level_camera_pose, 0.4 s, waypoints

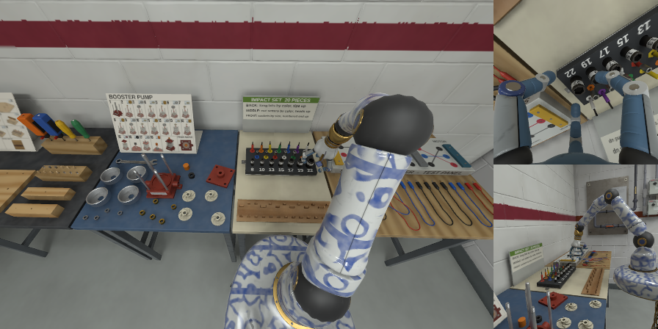R 301 611 513, -10 98 19, -45 -22 86, 69, tips 0 -43 146, 36 21 147, -36 21 147. Base. Camera 728, 0 78 63, 100 0 0
R575653378490598519455478586069t500500500i500500500m500500500 B500500500

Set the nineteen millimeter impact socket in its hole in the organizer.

R582649370496598521481479596080t500495500i505503500m495503500
